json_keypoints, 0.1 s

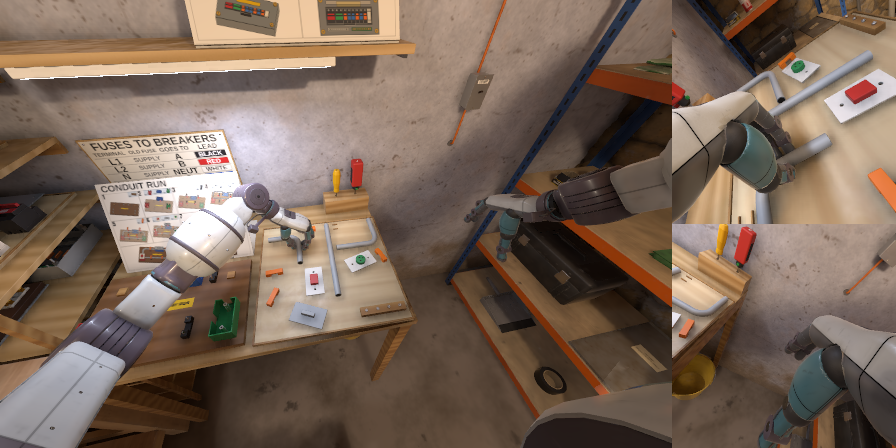R 500 -481 1064, 0 0 -100, 100 0 0, 119, tips 21 -14 152, 30 130 154, 6 130 155. L 685 52 890, 0 0 -100, -6 100 0, 13, tips 21 -39 153, 34 -73 155, 10 -73 155. Base. Head -8 45. Camera 140 -11 1526, 70 -10 -71, -14 -99 0
{"right": {"points": [500.0, -480.6, 1184.1, 430.6, -480.6, 1064.0, 569.6, -480.5, 1064.1], "thumb": [21.3, -13.5, 151.9], "index": [30.0, 129.6, 153.6], "middle": [5.7, 130.3, 154.5]}, "left": {"points": [684.7, 51.1, 1009.6, 683.8, 68.1, 889.7, 685.9, 35.1, 889.6], "thumb": [21.3, -39.5, 153.3], "index": [33.7, -72.7, 154.7], "middle": [9.5, -73.1, 154.6]}, "base": [0.0, 0.0, 0.000], "head": [-0.136, 0.784]}

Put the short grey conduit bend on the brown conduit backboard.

{"right": {"points": [500.4, -480.7, 1184.0, 431.0, -480.6, 1064.0, 570.0, -480.6, 1064.0]}, "left": {"points": [678.1, 56.0, 1033.7, 677.6, 66.4, 913.7, 679.0, 46.5, 913.6], "thumb": [24.5, -70.6, 141.7], "index": [31.5, -57.1, 149.0], "middle": [8.0, -58.7, 147.9]}, "base": [-0.1, 0.2, 0.000]}
